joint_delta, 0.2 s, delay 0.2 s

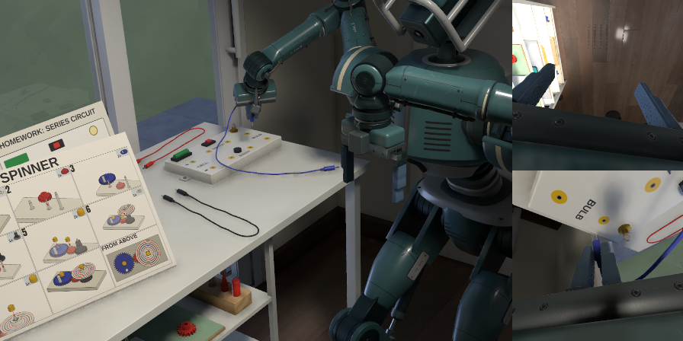R joints 59 138 -79 129 -111 81 -64, 89 -618 873, -24 -50 -83, 90 -44 1, 11. L joints 122 37 -95 105 -62 97 -111, 396 130 1006, 0 0 -100, 0 100 0, 110. Torso joints 262. Base. Camera 1313 989 1615, -55 -72 -41, -78 63 -6

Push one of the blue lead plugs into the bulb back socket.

R492459483473481489520490 B500500500
